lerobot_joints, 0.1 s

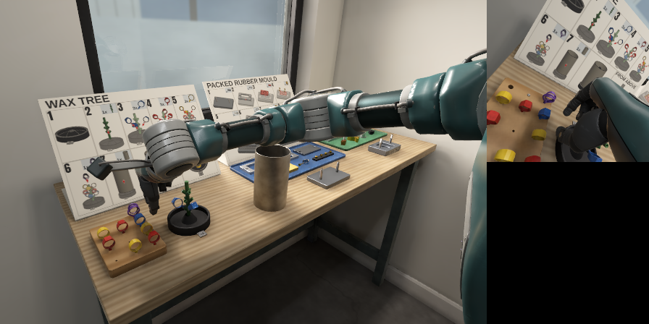R joints 71 19 -85 95 25 -96 95, 609 7 81, 18 -7 -98, 91 -38 19, 9, tips 15 29 124, 15 64 126, 6 43 74, -10 40 66, -22 39 59. Torso joints 681. Camera 142 304 414, 55 -73 -41, -79 -61 2
{"j1.pos": 71.5, "j2.pos": 19.1, "j3.pos": -85.1, "j4.pos": 95.2, "j5.pos": 24.7, "j6.pos": -95.7, "j7.pos": 95.2, "grip.pos": 9, "thumb_x.pos": 14.9, "thumb_y.pos": 29.4, "thumb_z.pos": 123.9, "index_x.pos": 15.2, "index_y.pos": 64.0, "index_z.pos": 125.7, "middle_x.pos": 6.3, "middle_y.pos": 43.1, "middle_z.pos": 73.7, "ring_x.pos": -9.9, "ring_y.pos": 39.9, "ring_z.pos": 66.0, "little_x.pos": -21.6, "little_y.pos": 39.1, "little_z.pos": 59.2, "t1.pos": 680.8}

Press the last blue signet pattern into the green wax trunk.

{"j1.pos": 71.9, "j2.pos": 16.0, "j3.pos": -81.7, "j4.pos": 86.5, "j5.pos": 31.4, "j6.pos": -92.3, "j7.pos": 89.8, "grip.pos": 10, "thumb_x.pos": 14.8, "thumb_y.pos": 29.5, "thumb_z.pos": 123.9, "index_x.pos": 15.3, "index_y.pos": 63.9, "index_z.pos": 125.9, "middle_x.pos": 6.6, "middle_y.pos": 43.3, "middle_z.pos": 73.3, "ring_x.pos": -10.0, "ring_y.pos": 39.9, "ring_z.pos": 65.6, "little_x.pos": -21.1, "little_y.pos": 39.3, "little_z.pos": 58.4, "t1.pos": 680.7}
